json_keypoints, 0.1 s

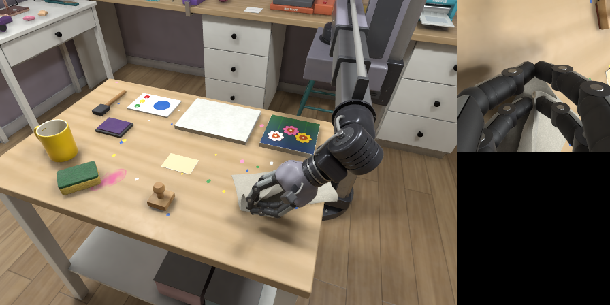R 149 884 810, 64 11 -76, 75 -28 60, 0, tips 18 -5 149, 18 7 149, -18 8 149, -18 -9 149. Camera 72 1314 1340, 24 -71 -66, -94 -33 1
{"arm": {"points": [71.6, 870.4, 900.7, 141.3, 886.7, 803.8, 156.3, 881.2, 815.8], "thumb": [18.4, -4.8, 148.6], "index": [18.4, 7.2, 148.8], "middle": [-18.4, 8.1, 149.2], "ring": [-18.4, -8.6, 149.1]}}

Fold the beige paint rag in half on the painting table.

{"arm": {"points": [70.8, 870.1, 901.1, 141.2, 886.8, 804.8, 156.2, 881.2, 816.9], "thumb": [18.4, 9.2, 141.6], "index": [18.4, -12.7, 138.8], "middle": [-18.4, -10.9, 139.2], "ring": [-18.4, 10.4, 139.1]}}
